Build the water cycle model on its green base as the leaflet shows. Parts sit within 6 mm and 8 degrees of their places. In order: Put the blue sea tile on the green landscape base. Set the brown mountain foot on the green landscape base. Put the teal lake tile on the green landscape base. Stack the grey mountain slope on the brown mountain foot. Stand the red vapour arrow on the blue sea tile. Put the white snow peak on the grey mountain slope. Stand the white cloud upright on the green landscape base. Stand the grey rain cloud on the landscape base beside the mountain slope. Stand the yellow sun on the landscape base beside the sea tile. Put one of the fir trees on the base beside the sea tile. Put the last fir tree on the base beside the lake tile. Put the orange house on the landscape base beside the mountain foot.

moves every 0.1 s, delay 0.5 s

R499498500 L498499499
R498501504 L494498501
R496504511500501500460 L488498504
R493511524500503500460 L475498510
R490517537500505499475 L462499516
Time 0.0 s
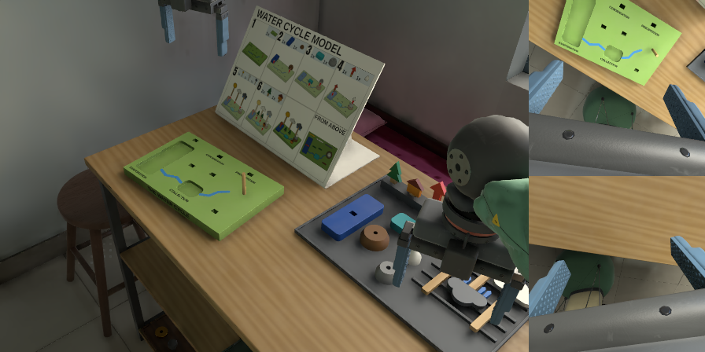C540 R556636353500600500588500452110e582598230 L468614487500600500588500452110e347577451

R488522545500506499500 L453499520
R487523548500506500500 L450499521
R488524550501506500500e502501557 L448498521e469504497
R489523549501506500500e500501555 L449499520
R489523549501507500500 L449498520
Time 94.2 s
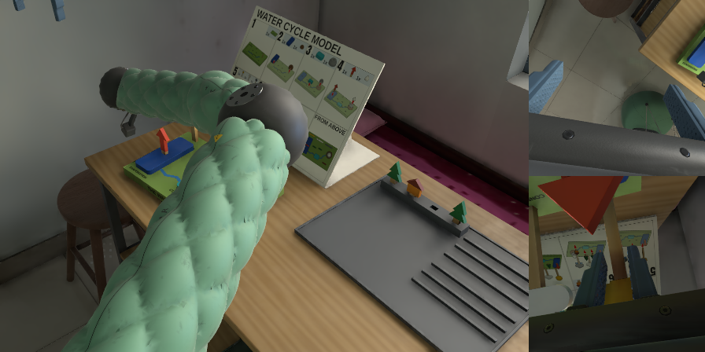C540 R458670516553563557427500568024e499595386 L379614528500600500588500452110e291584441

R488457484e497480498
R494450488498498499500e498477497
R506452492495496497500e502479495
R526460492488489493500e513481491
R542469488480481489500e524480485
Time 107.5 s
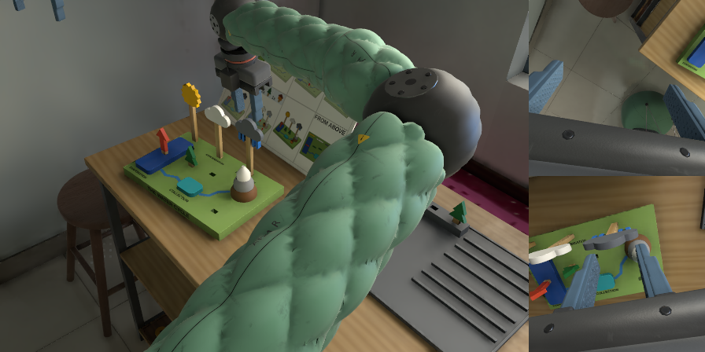C540 R496648479509599511571501430040e540575356 L379614528500600500588500452110e291584441

R554508481500502500500
R555508481
R554508481500501499500e513512486
R554509481500502499500e512512486
R554509481e511512487
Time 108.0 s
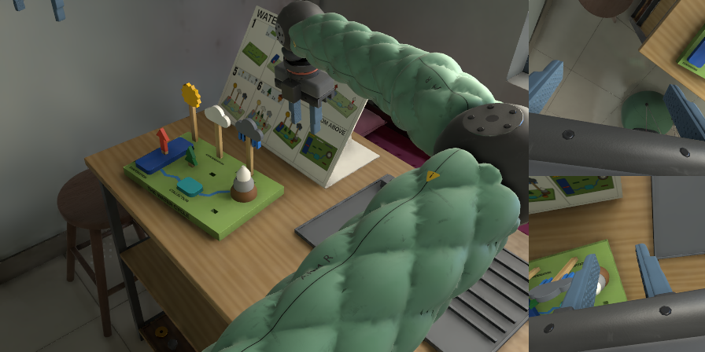C540 R525649469510599510569501427040e554576341 L379614528500600500588500452110e291585441

R555511481500502500500
R554512481
R554513481500502500500
R552514482
R552516482500501500500e505516496
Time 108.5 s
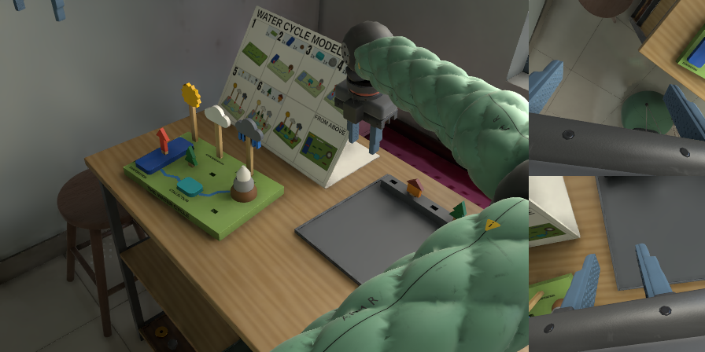C540 R552654459510599509567500425040e564581328 L380614528500600500588500452110e291585440

R549520483500501500500
R544522484
R530522489500501499500
R516518494
R505510498
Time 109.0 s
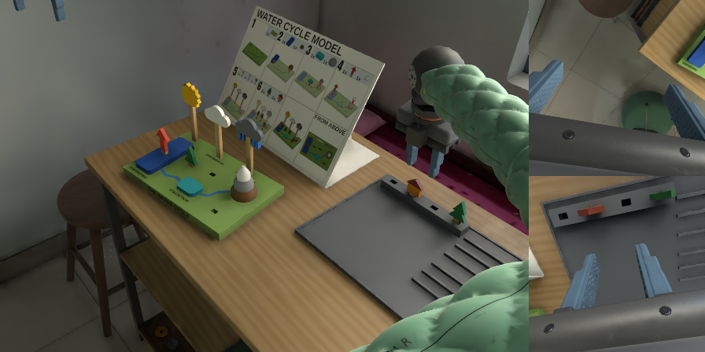C540 R580661449510599509564500423040e571587318 L380614528500600500588500452110e291585440

hold
hold
hold
hold
hold
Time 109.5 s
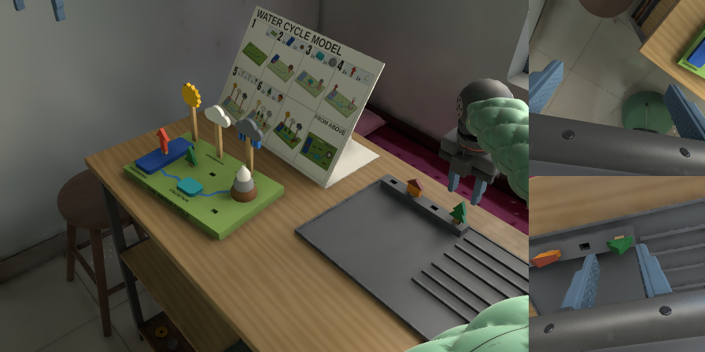C540 R599673443511599508563500423040e574593314 L380614528500600500588500452110e290585440

R499499499
hold
hold
hold
R500504498
R500509498
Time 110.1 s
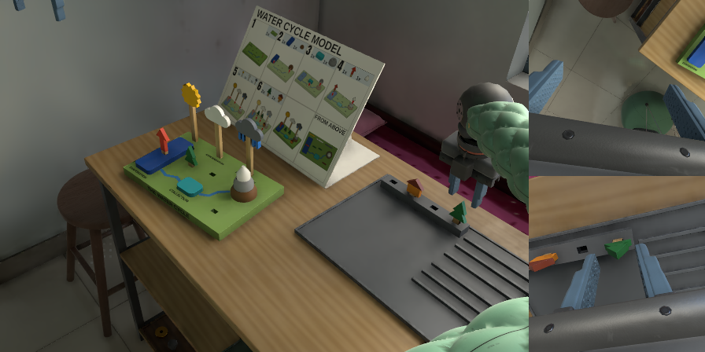C540 R599673443511599508563500422040e574594314 L380614528500600500588500452110e291585440

R501516498
R501520499501501500500
R500518499
R500511498
R500505498
hold
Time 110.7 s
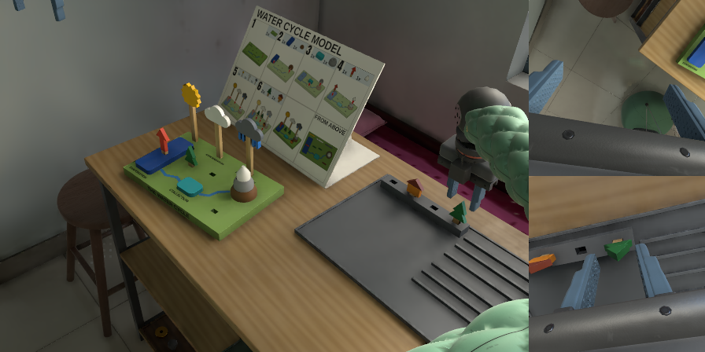C540 R599676443511599508563500423040e574595314 L379614528500600500588500452110e290585440

hold
R500498499500500500478
hold
hold
hold
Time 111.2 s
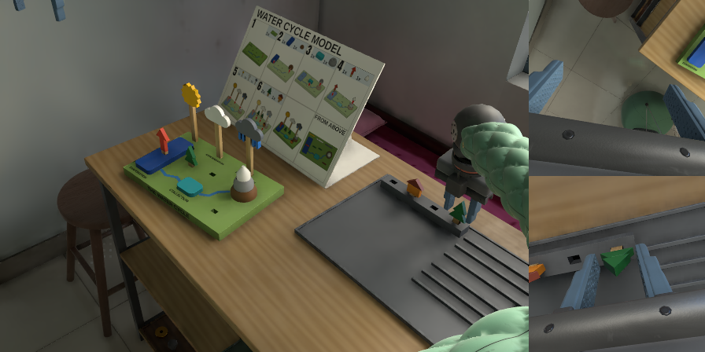C540 R599684443511599509563500422040e574598314 L380614528500600500588500452110e290585440

R500497499
R500490499
R499480499e495495510
R492465499e495486508
R482455499
R469457499500499500500
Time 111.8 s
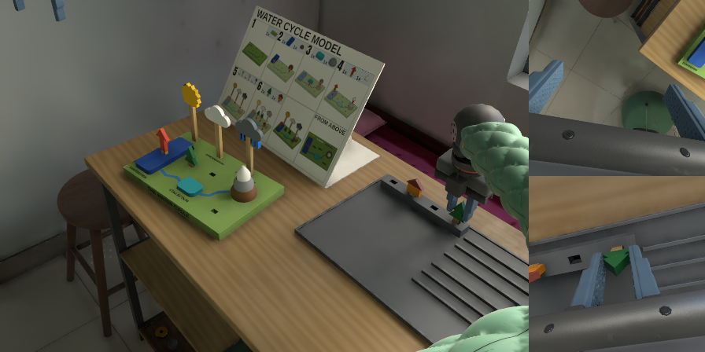C540 R599683443511599509563500422027e574598314 L380614528500600500588500452110e290585440

R457464500
R449476500499498501500
R445484501499498501500
R444491501e491492515
R444493501500498500500
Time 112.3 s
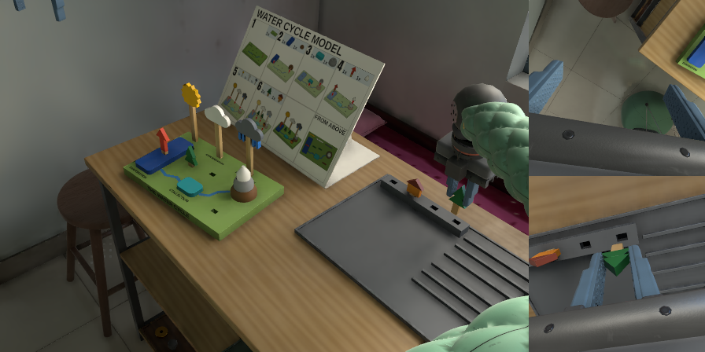C540 R596671443511599509562500422027e574591313 L380614528500600500588500452110e290585440

R442494501
R442495502500498501500
R442495506500498501500
R444496509500498501500e483497530
R443496512500498500500
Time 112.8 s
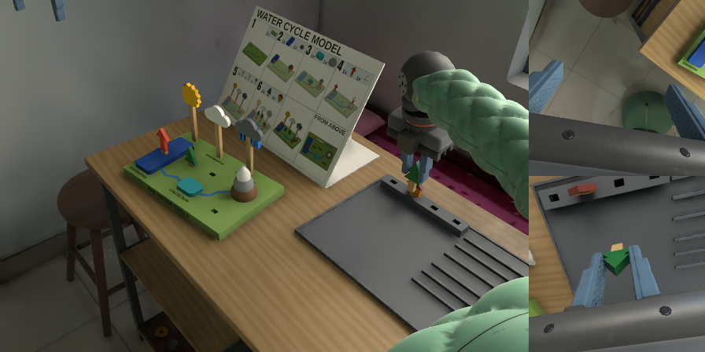C540 R570659444511599509565500424027e573584313 L379615529500600500588500452110e291585441

R445495514
R445495517500498501500
R446495520501498501500e473501539
R448496522501498500500e469500542
R450495524500498500500e467502542
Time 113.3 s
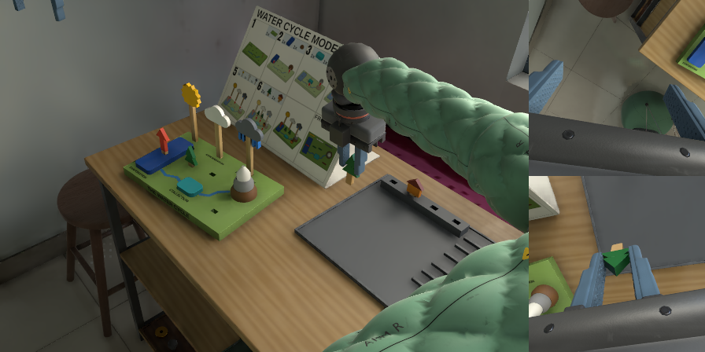C540 R540657448510599509567500426027e568580322 L379614528500600500588500452110e291585441

R450496526500498500500e464506544
R450497528e462508543
R452500528501498500500e461511542
R453506527e460513540
R455517526501498500500e459519540
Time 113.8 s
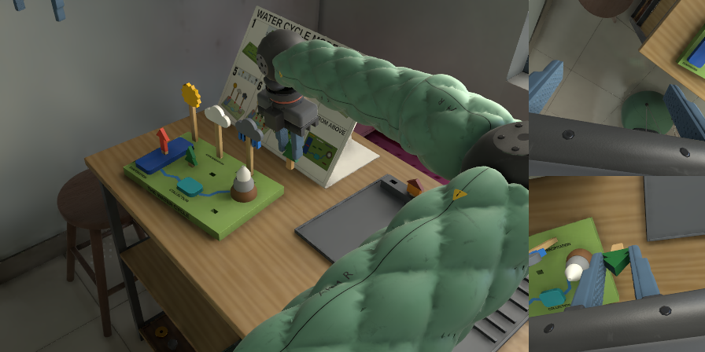C540 R511656459510599510570500428027e556577339 L380614529500600500588500452110e291585441

R461528523e462525536
R471539516500499501500e469530530
R480544510500499501500e476533524
R491537504e485530516
R497524501
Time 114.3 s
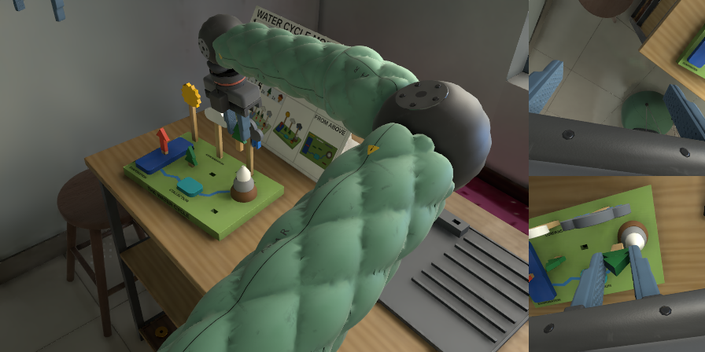C540 R486656474510599510572500431027e539578358 L379614529500600500588500452110e291585441

R501510499
R500502498
hold
hold
hold
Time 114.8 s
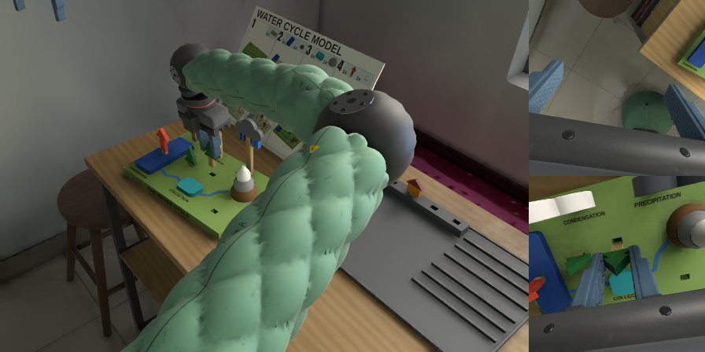C540 R472676483509599509573500432027e528589370 L380615529500600500588500452110e291584441

hold
R501498499
R502498499
hold
hold
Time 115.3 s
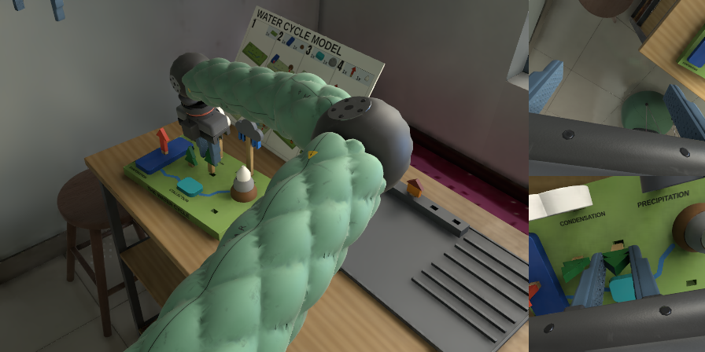C540 R471679483509599510573500432027e527590370 L379614528500600500588500452110e291585440

hold
R500499498
R500501498501500499500
R500503498
R500504498
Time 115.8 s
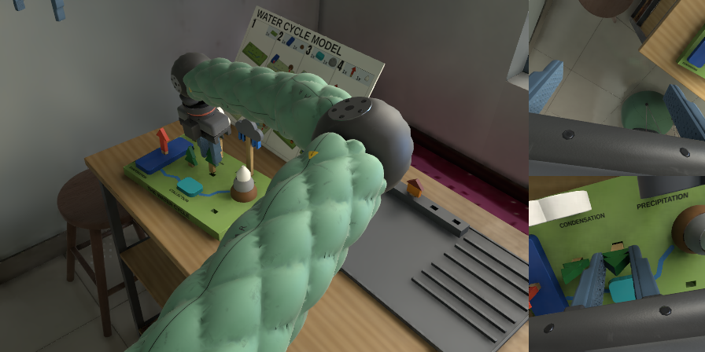C540 R472679483509599510573500432027e528590370 L379614528500600500588500452110e291584441

R500504498
R500504499
R500504499
R500504499
R501503498
R501503498
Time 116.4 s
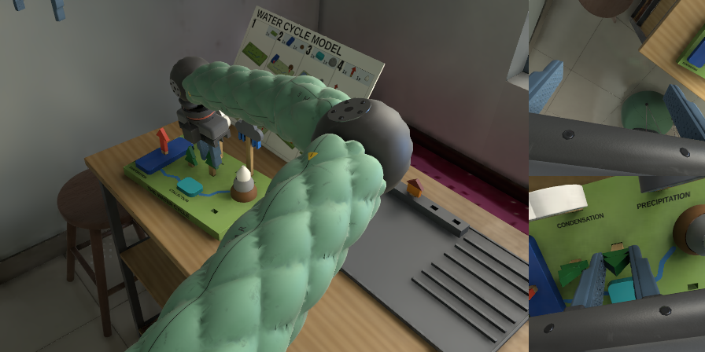C540 R472681483510599511573500432027e528591370 L379614528500600500588500452110e291585441

R500502498500500500511
R500501499
R500500499
hold
hold
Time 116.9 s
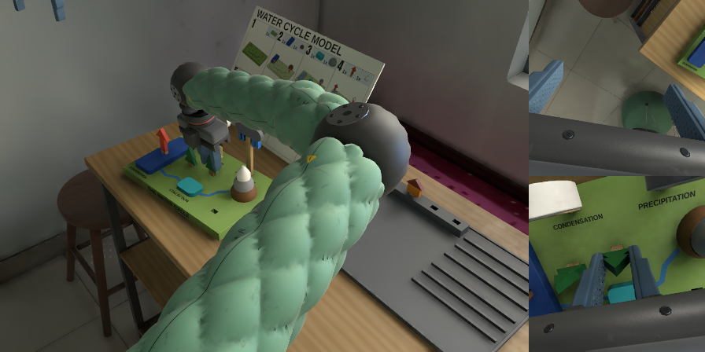C540 R472684483510599511573500432027e527593371 L379614529500600500588500452110e291585441

hold
hold
hold
hold
hold
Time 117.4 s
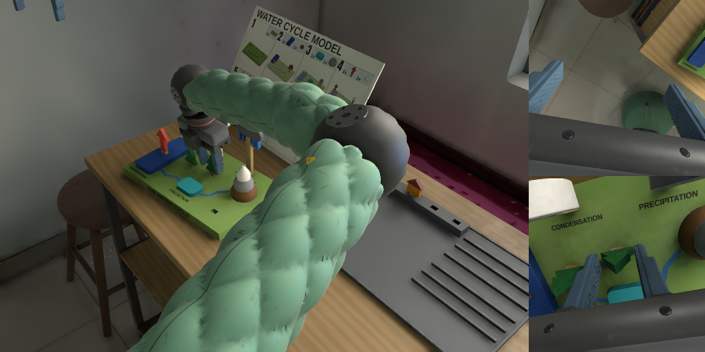C540 R472685483510599510573500432038e527593371 L379614528500600500588500452110e291585441

hold
hold
hold
hold
hold
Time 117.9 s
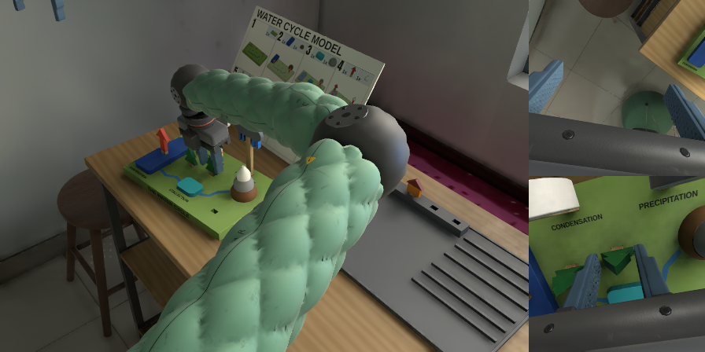C540 R472685483510599510573500432038e527593371 L379614528500600500588500452110e291584441

R501490498
R501479498500500501517
R503463499
R505453498
R509446497
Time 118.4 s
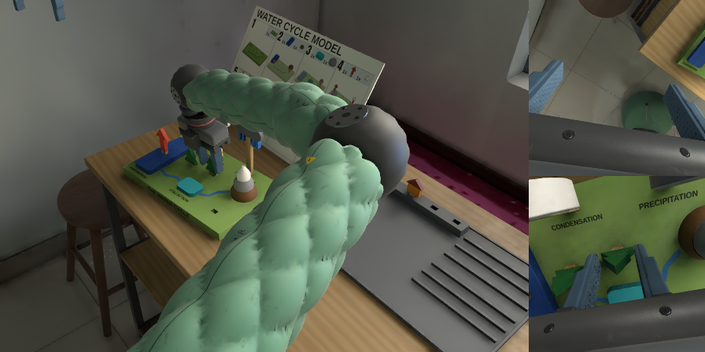C540 R472685483510599510573500432038e527593371 L379614528500600500588500452110e291585441

R513446496
R522448496500501500500e503480493
R530451495
R539459493500502500500
R546470491500502500500
